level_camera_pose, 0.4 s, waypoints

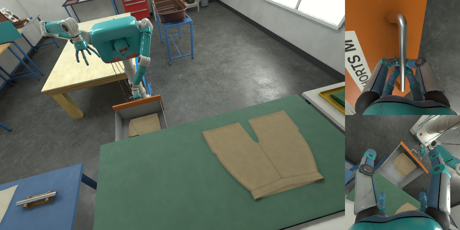R -648 504 1006, 0 100 0, 97 0 23, 126, tips 0 -73 123, 72 0 123, 0 72 123, -72 0 123. L -474 1107 1105, 17 62 -77, -79 55 27, 0, tips 0 7 121, 6 0 120, 0 -6 120, -4 0 122. Base. Camera 1190, -9 76 65, 99 12 0
R338626502500600500597500523126t500500500i500500500m500500500r500500500 L381777526517562423421555527000t500500500i500500500m500500500r500500500 B500500500

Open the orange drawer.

L381777527517562424421555527005t500505503i501500504m500500503r498500502 B486500500
